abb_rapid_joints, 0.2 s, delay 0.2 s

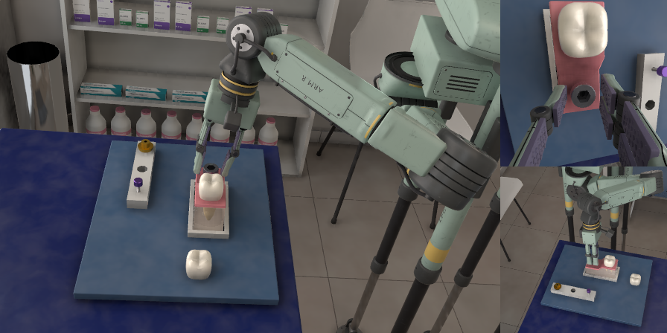R joints -94 107 65 119 74 97 -124, 591 218 107, 18 13 -98, 98 7 19, 37. Torso joints 576. Camera 524 1002 725, 0 -79 -62, -99 -9 11
MoveAbsJ [-94.2,106.9,65.0,118.6,74.3,97.1,-124.1], vmax, fine, tool0;
g_MoveTo 36.6;
Set_torso [576.1];

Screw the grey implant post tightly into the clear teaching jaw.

MoveAbsJ [-90.6,111.2,71.1,109.2,64.4,98.9,-149.9], vmax, fine, tool0;
g_MoveTo 32.7;
